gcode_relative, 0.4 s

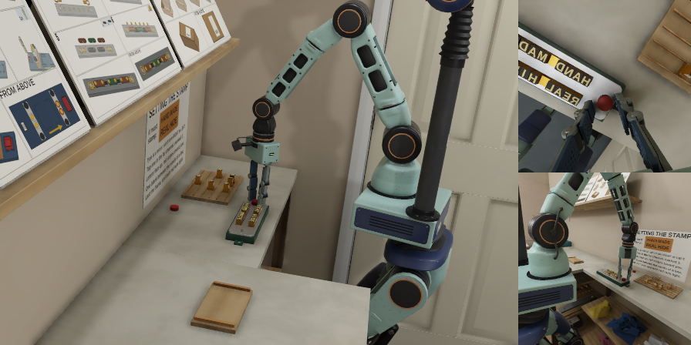R 421 52 870, 0 0 -100, 86 -52 0, 37. Base. Camera -293 1864 1665, 34 -87 -35, -91 -40 10

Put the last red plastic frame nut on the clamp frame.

G91 G1 X12.6 Y8.8 Z27.0 A0.2 B0.2 C8.0 S47.2
